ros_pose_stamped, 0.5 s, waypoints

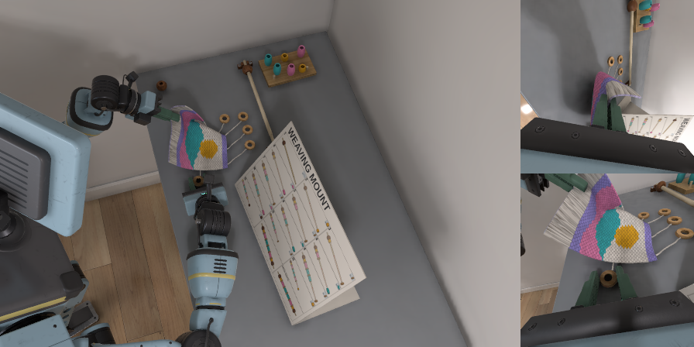R 588 49 20, 20 83 -52, 97 -23 1, 31. L 605 214 105, 69 -35 -63, 47 -45 76, 3. Base. Camera 359 -580 1440, 25 36 -90, 86 -51 3
right_pose: {position: {x: 0.5876, y: 0.0491, z: 0.0201}, orientation: {x: -0.683, y: -0.544, z: -0.384, w: 0.301}}
right_gripper: {position: 0.0309}
left_pose: {position: {x: 0.6054, y: 0.2138, z: 0.1054}, orientation: {x: 0.812, y: 0.397, z: 0.256, w: 0.342}}
left_gripper: {position: 0.0031}
base: {forward: 0.0000, left: 0.0000, turn_left: 0.000}

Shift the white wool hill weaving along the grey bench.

right_pose: {position: {x: 0.5874, y: 0.0493, z: 0.0200}, orientation: {x: -0.688, y: -0.543, z: -0.380, w: 0.296}}
right_gripper: {position: 0.0213}
left_pose: {position: {x: 0.6113, y: 0.2146, z: 0.1261}, orientation: {x: 0.763, y: 0.469, z: 0.205, w: 0.394}}
left_gripper: {position: 0.0003}
